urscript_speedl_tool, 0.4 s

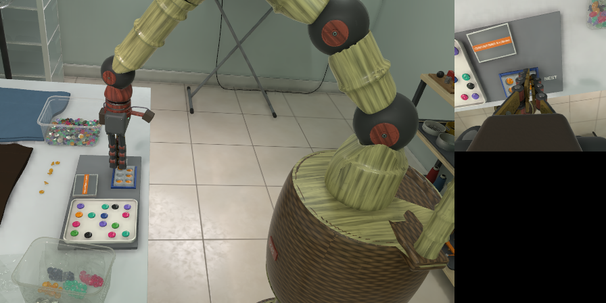R -207 738 944, -1 100 0, -1 0 100, 1. Base. Camera 1527, 8 57 82, 99 -14 0

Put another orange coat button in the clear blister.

speedl(in_tool([0.001, -0.001, 0.012, 0.00, 0.00, 0.00]), a=5)
rq_move(223)
set_base([0.000, 0.000, 0.000])
